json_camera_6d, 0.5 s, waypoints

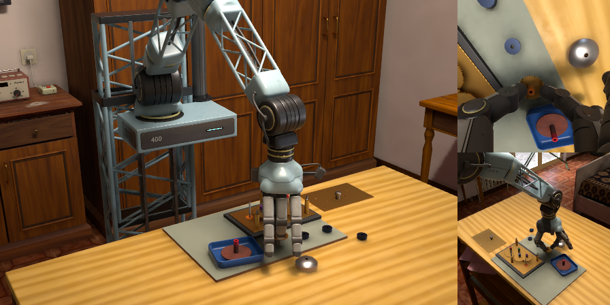R 120 177 1350, 2 94 35, -1 35 -94, 17, tips 0 -22 176, 30 106 171, 0 19 178, -30 103 172. Camera 699, -1 -94 -35
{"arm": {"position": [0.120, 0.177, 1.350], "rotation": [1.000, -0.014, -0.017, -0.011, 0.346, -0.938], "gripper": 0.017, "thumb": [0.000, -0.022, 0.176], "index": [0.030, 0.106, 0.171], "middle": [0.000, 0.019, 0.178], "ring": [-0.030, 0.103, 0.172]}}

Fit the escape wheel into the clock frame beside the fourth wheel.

{"arm": {"position": [0.099, 0.096, 1.359], "rotation": [1.000, -0.014, -0.017, -0.011, 0.345, -0.939], "gripper": 0.003, "thumb": [0.000, -0.015, 0.173], "index": [0.030, 0.097, 0.175], "middle": [0.000, 0.008, 0.174], "ring": [-0.030, 0.094, 0.177]}}
